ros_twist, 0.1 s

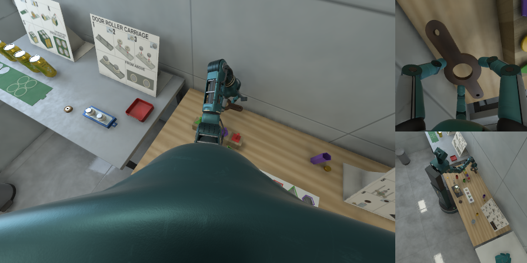R 578 -118 95, 0 0 -100, -22 98 0, 72, tips 0 -41 152, 40 23 152, -39 22 152. Base. Camera 91 3 743, 43 2 -90, 6 -100 0

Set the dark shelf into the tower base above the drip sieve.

twist: {linear: {x: 0.003, y: -0.009, z: 0.049}, angular: {x: 0.00, y: 0.00, z: 0.00}}
gripper: {position: 0.057}
thumb: {thumb_x: 0.000, thumb_y: 0.000, thumb_z: 0.000}
index: {index_x: 0.000, index_y: 0.000, index_z: 0.000}
middle: {middle_x: 0.000, middle_y: 0.000, middle_z: 0.000}
cmd_vel: {linear: {x: 0.000, y: 0.000}, angular: {z: 0.00}}
